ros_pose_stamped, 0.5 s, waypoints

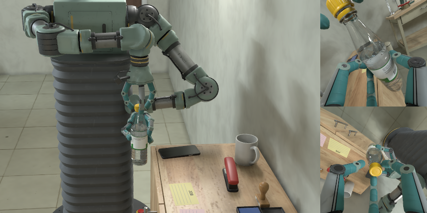R 423 177 237, 0 0 -100, -100 -10 0, 45, tips 0 -31 146, 26 15 146, -26 16 146. L 421 189 123, 99 6 -9, 6 -100 0, 42, tips 0 47 147, 7 -18 140, -11 -17 141. Camera 1843 121 815, -92 8 -38, 8 100 1
right_pose: {position: {x: 0.4229, y: 0.1767, z: 0.2365}, orientation: {x: -0.741, y: 0.672, z: -0.001, w: 0.000}}
right_gripper: {position: 0.0454}
right_thumb: {thumb_x: 0.0000, thumb_y: -0.0313, thumb_z: 0.1461}
right_index: {index_x: 0.0260, index_y: 0.0151, index_z: 0.1460}
right_middle: {middle_x: -0.0265, middle_y: 0.0155, middle_z: 0.1462}
left_pose: {position: {x: 0.4211, y: 0.1892, z: 0.1227}, orientation: {x: -0.738, y: -0.024, z: -0.674, w: 0.022}}
left_gripper: {position: 0.0417}
left_thumb: {thumb_x: 0.0000, thumb_y: 0.0471, thumb_z: 0.1468}
left_index: {index_x: 0.0075, index_y: -0.0175, index_z: 0.1402}
left_middle: {middle_x: -0.0110, middle_y: -0.0172, middle_z: 0.1409}

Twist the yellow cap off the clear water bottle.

right_pose: {position: {x: 0.4187, y: 0.1751, z: 0.2385}, orientation: {x: -0.477, y: 0.879, z: -0.001, w: -0.001}}
right_gripper: {position: 0.0411}
right_thumb: {thumb_x: 0.0000, thumb_y: -0.0275, thumb_z: 0.1467}
right_index: {index_x: 0.0236, index_y: 0.0136, index_z: 0.1463}
right_middle: {middle_x: -0.0236, middle_y: 0.0135, middle_z: 0.1462}
left_pose: {position: {x: 0.4208, y: 0.1886, z: 0.1238}, orientation: {x: -0.738, y: -0.025, z: -0.674, w: 0.022}}
left_gripper: {position: 0.0261}
left_thumb: {thumb_x: 0.0000, thumb_y: 0.0201, thumb_z: 0.1407}
left_index: {index_x: 0.0069, index_y: -0.0033, index_z: 0.1369}
left_middle: {middle_x: -0.0069, middle_y: -0.0049, middle_z: 0.1368}
